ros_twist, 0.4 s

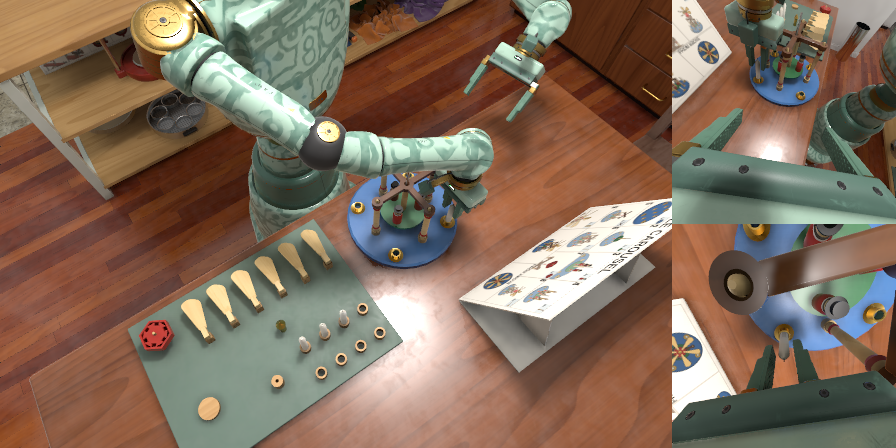R 528 29 843, 0 0 -100, -96 27 0, 26. L 455 255 945, -6 -77 -63, -100 9 0, 110. Base. Camera 716 -517 1765, -35 33 -88, 75 66 -5

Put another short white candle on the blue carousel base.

right_twist: {linear: {x: -0.002, y: -0.037, z: 0.179}, angular: {x: 0.00, y: 0.00, z: 0.00}}
right_gripper: {position: 0.026}
left_twist: {linear: {x: 0.000, y: 0.000, z: 0.000}, angular: {x: 0.00, y: 0.00, z: 0.00}}
left_gripper: {position: 0.110}
cmd_vel: {linear: {x: 0.000, y: 0.000}, angular: {z: 0.000}}
